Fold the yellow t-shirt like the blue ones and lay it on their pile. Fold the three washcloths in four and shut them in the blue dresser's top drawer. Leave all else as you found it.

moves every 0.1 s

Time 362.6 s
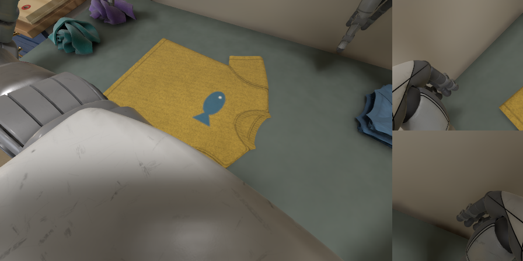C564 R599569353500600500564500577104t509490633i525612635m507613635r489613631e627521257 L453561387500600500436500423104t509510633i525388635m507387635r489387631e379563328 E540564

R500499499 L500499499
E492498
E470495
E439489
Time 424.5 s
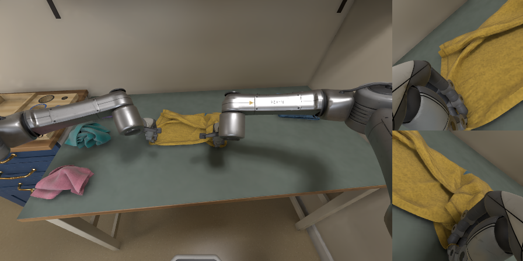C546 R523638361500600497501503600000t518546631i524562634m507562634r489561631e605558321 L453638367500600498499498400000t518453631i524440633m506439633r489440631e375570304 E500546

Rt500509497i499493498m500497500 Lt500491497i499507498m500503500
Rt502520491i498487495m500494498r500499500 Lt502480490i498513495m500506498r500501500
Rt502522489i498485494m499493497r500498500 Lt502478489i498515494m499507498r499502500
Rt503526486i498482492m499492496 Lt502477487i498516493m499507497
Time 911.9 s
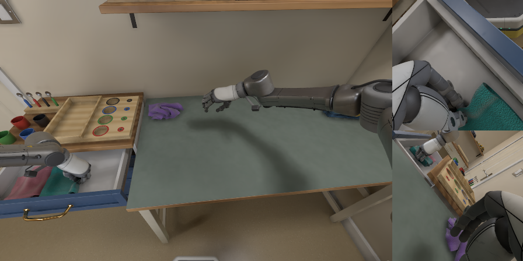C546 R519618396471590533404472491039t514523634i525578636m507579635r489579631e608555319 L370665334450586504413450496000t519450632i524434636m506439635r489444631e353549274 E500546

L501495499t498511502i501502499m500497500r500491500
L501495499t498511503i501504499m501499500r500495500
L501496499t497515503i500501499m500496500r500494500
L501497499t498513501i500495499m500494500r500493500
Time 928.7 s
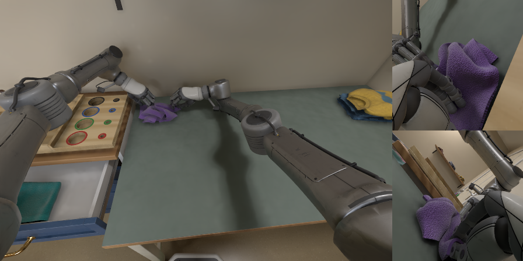C546 R476624407438576518422442475000t518549631i522562636m506560634r489556631e547582326 L437625413511595529406501534032t515473634i525425635m507425635r488425631e406560326 E500546

Rt503529484 L501499497
Rt503529484 L501500497
Rt503529484
Rt503529484 L502499498t500498500r500503500
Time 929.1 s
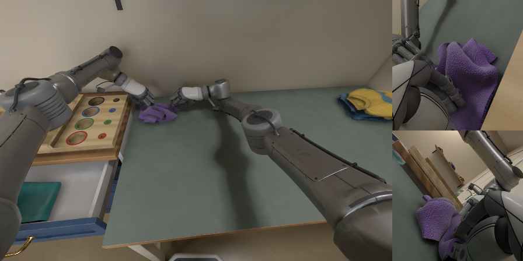C546 R476624407438576519422442475000t518549631i522562636m506560634r489556631e547582326 L437626413511595529406501534032t515473634i525425635m507425635r488425631e406560326 E500546

Rt503529484 L501499498t501490498i499505499m500503499r500506500
Rt503529484 L501500498t502478494i499512497m500506498
Rt503529484 L500500498t503468487i498519494m500510496r500504500
Rt503529484 Lt503470487i498518494m500510497r500503500
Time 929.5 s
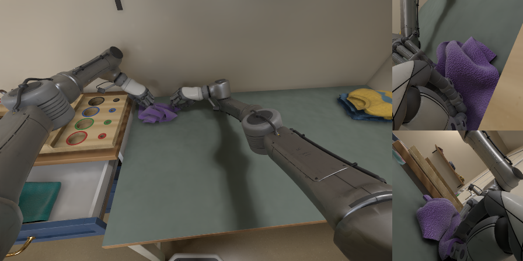C546 R476624407438576519422442475000t518549631i522562636m506560634r489556631e548582326 L436626414511595529406501534000t519449627i524439632m507433632r488431631e408561326 E500546

Rt503529484 L500498498t501482491i499512496m499508498r500503500
Rt503529484 Lt496519508i501494504m500495504r500501500
Rt503529484 L500499497t496519508i501494503m500493504
Rt503529484 Lt498507504i500499501m500498502r500503500
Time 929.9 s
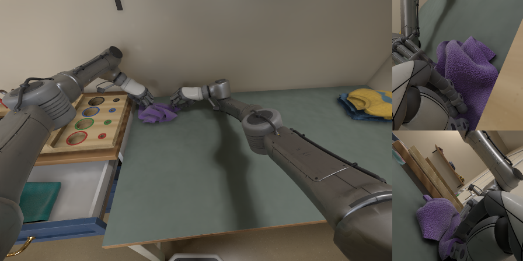C546 R476624407438576519422442475000t518549631i522562636m506560634r489556631e548582326 L436626414511595529406501534012t517462633i524436635m506432635r488433631e408561327 E500546

Rt503529484 L500500498t499504502i501498501m500501501r500502500
Rt503529484 Lt500500501i501502501m500504500r500503500
Rt503529484 L501501498500500500500t500497500i500501500m500501500r500503500
Rt503529484 L500501498t502480493i498510497m500506498r500504500
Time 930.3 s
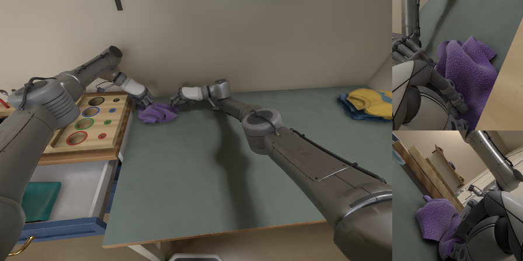C546 R476624408438576519422442475000t518549631i522562636m506560634r489556631e548582326 L436626415512595529406502535007t517459634i525437635m506435635r488437631e410561328 E500546

Rt503529484 Lt504467485i497518493m500509496r500504500
Rt503529484 Lt504469483i497519492m500510496
Rt503529484 L500500497t502475486m500507497
Rt503529484 Lt502476486i498519491r500501500
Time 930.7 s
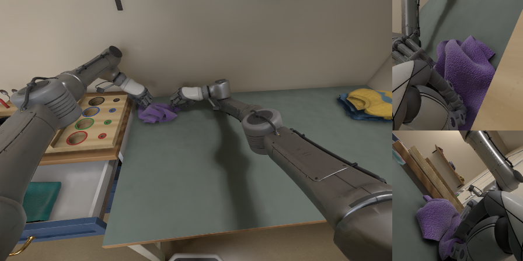C546 R476624408438576519422442475000t518549631i522562636m506560634r489556631e548582326 L435627415512595528406502535000t519447630i523438635m506443632r488440631e412561328 E500546

Rt503529484 L502498497500500500500t498510505i502501501m500497503r500503500
Rt503529484 Lt498507505i501502501m500499504r500505500
Rt503529484 Li499503501m500500503r500505500
Rt503529484 L501500496t500499501i500505500m500504500r500506500
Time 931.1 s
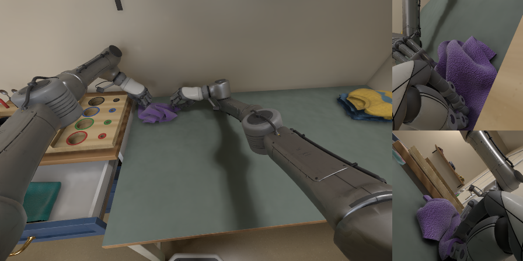C546 R476624407438576519422442475000t518549631i522562636m506560634r489556631e548582326 L435626415512595528406502535000t518454635i525440636m506442636r488445632e412560328 E500546

Rt503529484 Lt501496500i500506500m500506500
Rt503529483 L501499496t500503500i500501499m500499500r500495500
Rt503529483 L502494496t499507499i499497498m500494499r500488501
Rt503529484 L503490497500499500500t500500499i499502499m500500499r500497500
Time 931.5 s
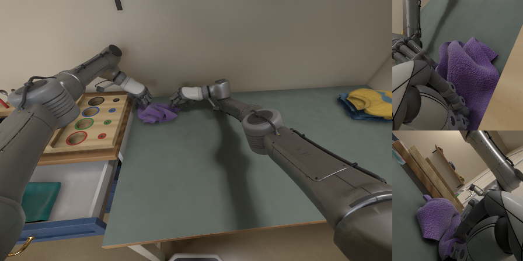C546 R476624407438576518422442475000t518549631i522562636m506560634r489556631e548582326 L436625414512595528406502534000t517457634i525441635m506441635r488440632e411560327 E500546

Rt503529484 L503490498498494499500t500502500i500499500m500499500r500498499
Rt503529484 L503493499496490498500t500503500i500498500m500498500r500498499
Rt503529483i499476489 L502496499496488498500t499507500i500493500m500493500r500493500
Rt503529483 L503496500496488498500t500501500i500499500m500499500r500499500
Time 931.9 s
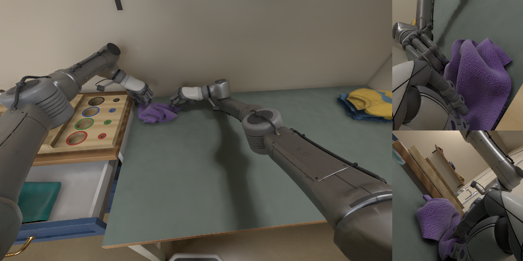C546 R476624407438576519422442475000t519549631i525561636m506560634r489556631e548582326 L436623415511596524402506520007t517461634i525438635m506438635r488437631e407559326 E500546

Rt503529484 L502496499495488497500t500502500i500497500m500497500r500498500
Rt503529484i494478490 L502497499495489497500t500502500
Rt503529484m500490495r500499500 L501500499498493499500t499506500i500494500m500494500r500494500
Rt503529484 L501502498t500502500i500499500m500499500r500499500
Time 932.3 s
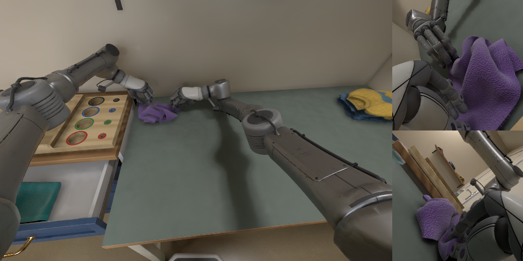C546 R476624407438576519422442475000t519550631i526560635m507560634r489555631e548582326 L437623416510597520401509507014t516464635i525435635m506435635r488434631e405560325 E500546

Rt503529484 L501503497t500503500i500497500m500497500r500497500
Rt503529484 L501502497500500500500t499505500i500495500m500495500r500495500
Rt503529483 L501503497t499509499i500491500m500491500r500491500
Rt503529483 L501503497t498510499i500490500m500490500r500490500
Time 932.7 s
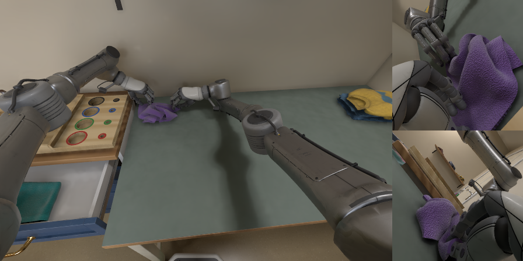C546 R476624407438576519422442475000t519550631i526561636m507560635r489555631e548582326 L436625416511597520401509507027t515471634i525428635m507428635r488427631e406561325 E500546

Rt503529483 Lt499507500
Rt503529483 Li500496500
Rt503529483
Rt503529483
Rt503529483 L502499498
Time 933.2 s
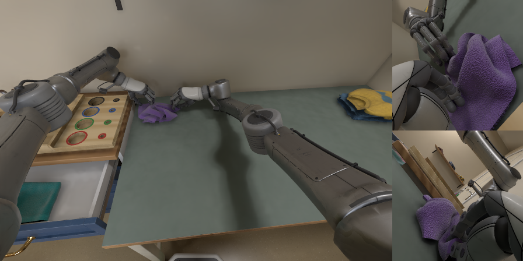C546 R476624407438576519422442475000t519550631i526561636m507560635r489555631e548582326 L436625416511597520401509507037t514476634i525422635m507423635r488422631e406561325 E500546

Rt503529483
Rt503529483 L502499497
Rt503529483 L501499497
Rt503529483 L501500497
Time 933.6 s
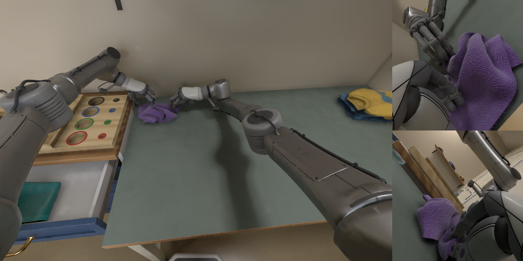C546 R476624407438576519422442475000t519550631i526561636m507560635r489555631e548582326 L437626416511597520401509507037t514476634i525422635m507423635r488422631e406561326 E500546

Rt503529483
Rt503529483
Rt503529483 L501500497
Rt503529483 Lt500498500i500501500m500502500r500502500
Rt503529483 L501500497t501494499m500501500r500504500
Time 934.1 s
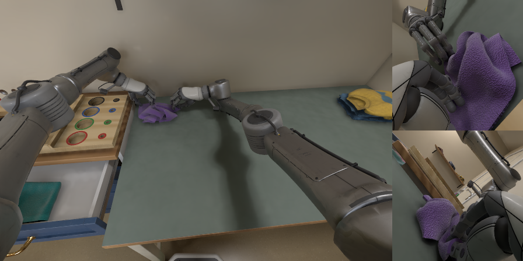C546 R476624407438576519422442475000t519550631i526561636m507560635r489555631e548582326 L436626416510597520401509507037t514476634i525423635m507423635r488423631e407562326 E500546

Rt503529483 Lt501487497i500505499m500502499r500505500
Rt503529483 Lt502481495i499509498m500504499
Rt503529483 L502500497t502479495i499511498m500505499
Rt503529483 Lt502477492i499513497m500508498r500502500
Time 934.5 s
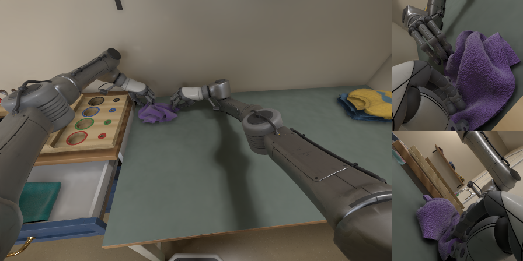C546 R476624407438576519422442475000t519550631i526561636m507560635r489555631e548582326 L436627416510597520401509507013t517458630i524431634m506427634r488427631e407562326 E500546

Rt503529483 L501499498t500486496r500503500
Rt503529483 Lt499497500i500504500m500504500r500505500
Rt503529483 L501499497t498502501i500503500m500501501
Rt503529483 Lt498505502i500502500r500504500
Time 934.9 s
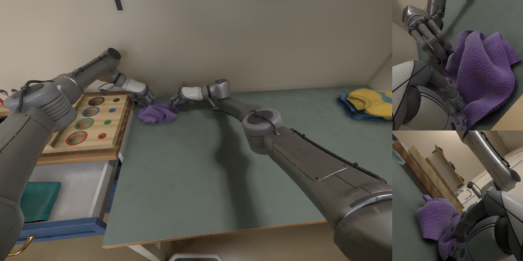C546 R476624407438576519422442475000t519550631i526561636m507560635r489555631e548582326 L436627416511597520401509507004t518453630i524433634m507432634r488432631e408562326 E500546

Rt503529483 L501500497t498506502i500501500r500503500
Rt503529483 Lt498506503i500500501m500500501
Rt503529483 L501501497t498506503i500499501
Rt503529483 Lr500501500
